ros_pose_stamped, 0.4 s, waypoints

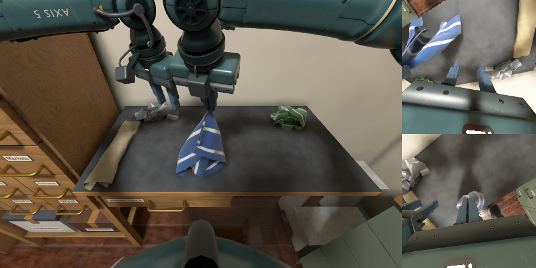R 431 -20 1092, 36 -14 -92, -35 -94 1, 2. L 489 86 1063, 17 -12 -98, 56 83 -1, 40. Base. Head 0 42. Camera 113 0 1289, 74 0 -67, 0 -100 0
right_pose: {position: {x: 0.4314, y: -0.0205, z: 1.0920}, orientation: {x: 0.965, y: -0.171, z: 0.192, w: 0.039}}
right_gripper: {position: 0.0024}
left_pose: {position: {x: 0.4894, y: 0.0862, z: 1.0630}, orientation: {x: 0.293, y: 0.950, z: -0.034, w: 0.101}}
left_gripper: {position: 0.0404}
base: {forward: 0.0000, left: 0.0000, turn_left: 0.000}
head: {pan: 0.001, tilt: 0.735}

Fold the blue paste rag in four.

right_pose: {position: {x: 0.4438, y: -0.0364, z: 1.1209}, orientation: {x: 0.947, y: -0.269, z: 0.168, w: 0.052}}
right_gripper: {position: 0.0045}
left_pose: {position: {x: 0.4853, y: 0.0962, z: 1.0690}, orientation: {x: 0.396, y: 0.906, z: -0.061, w: 0.136}}
base: {forward: -0.0001, left: 0.0000, turn_left: 0.000}
